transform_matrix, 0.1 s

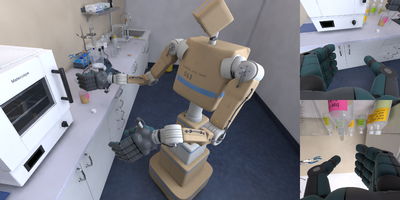R 609 -538 216, 78 -63 -4, 63 78 0, 48, tips 0 -45 181, 43 28 182, 14 28 182, -14 28 182, -43 28 182. L 619 17 119, 50 -71 -50, -82 -57 0, 92, tips 0 61 180, 43 -57 184, 14 -57 184, -14 -57 184, -43 -57 184. Camera 846 474 726, -52 -63 -58, -79 62 4
right matrix: -0.028 0.631 0.775 0.609 0.023 0.776 -0.630 -0.538 -0.999 0.000 -0.036 0.216; gripper: 0.048; thumb: 0.000 -0.045 0.181; index: 0.043 0.028 0.182; middle: 0.014 0.028 0.182; ring: -0.014 0.028 0.182; little: -0.043 0.028 0.182
left matrix: 0.285 -0.820 0.496 0.619 -0.406 -0.572 -0.712 0.017 0.868 0.002 -0.496 0.119; gripper: 0.092; thumb: 0.000 0.061 0.180; index: 0.043 -0.057 0.184; middle: 0.014 -0.057 0.184; ring: -0.014 -0.057 0.184; little: -0.043 -0.057 0.184

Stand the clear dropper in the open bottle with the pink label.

right matrix: -0.021 0.677 0.736 0.598 0.021 0.736 -0.677 -0.508 -1.000 0.001 -0.029 0.240; gripper: 0.059; thumb: 0.000 -0.045 0.180; index: 0.043 0.040 0.183; middle: 0.014 0.040 0.183; ring: -0.014 0.040 0.183; little: -0.043 0.040 0.183
left matrix: 0.285 -0.820 0.497 0.620 -0.405 -0.573 -0.712 0.017 0.868 0.002 -0.496 0.119; thumb: 0.000 0.062 0.181; index: 0.043 -0.058 0.184; middle: 0.014 -0.058 0.184; ring: -0.014 -0.057 0.183
